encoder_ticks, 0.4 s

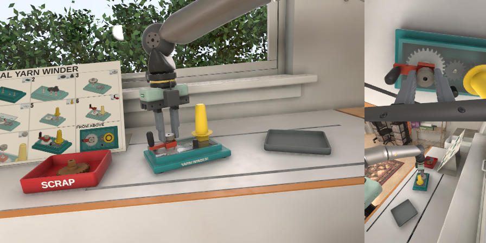R joints -14 50 54 81 -41 70 -138, 454 430 70, 0 0 -100, 51 -86 0, 27. Torso joints 393. Camera -106 393 242, 97 0 -24, -2 -100 -9
1888,2616,2667,2974,1576,2842,483,27,393

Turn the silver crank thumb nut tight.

1875,2603,2639,2975,1600,2830,600,0,393
